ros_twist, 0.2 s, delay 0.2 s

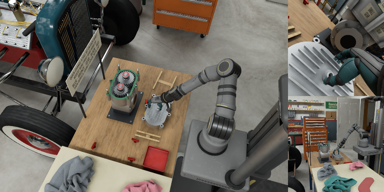R 408 -201 786, 2 2 -100, 100 -9 2, 50, tips 13 6 105, 21 69 105, 6 69 105. Base. Camera 268 551 2028, 15 -54 -83, -96 -28 1

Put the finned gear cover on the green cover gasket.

twist: {linear: {x: 0.004, y: 0.000, z: 0.035}, angular: {x: 0.00, y: 0.09, z: -0.01}}
gripper: {position: 0.035}
thumb: {thumb_x: 0.000, thumb_y: 0.000, thumb_z: 0.000}
index: {index_x: 0.000, index_y: 0.000, index_z: 0.000}
middle: {middle_x: 0.000, middle_y: 0.000, middle_z: 0.000}
cmd_vel: {linear: {x: 0.000, y: 0.000}, angular: {z: 0.00}}
